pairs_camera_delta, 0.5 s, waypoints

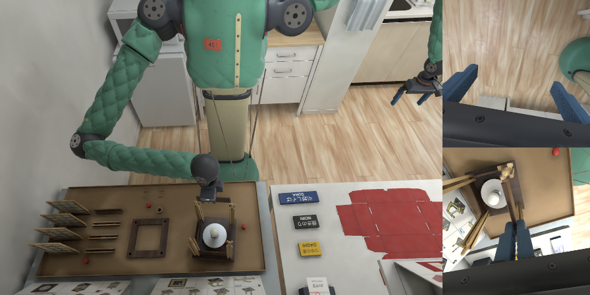R -31 182 886, 8 58 81, 8 -82 57, 5. L 866 -211 1126, 3 57 82, -100 0 4, 110. Base. Camera 1146, -3 -57 -82

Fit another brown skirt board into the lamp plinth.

R: position x=+0 y=+7 z=+6 grip=-5 | L: position x=+0 y=+0 z=+0 rotation rx=+0.0 ry=+0.1 rz=-0.1 | base forward=+0 left=+0 turn_left=+0.0
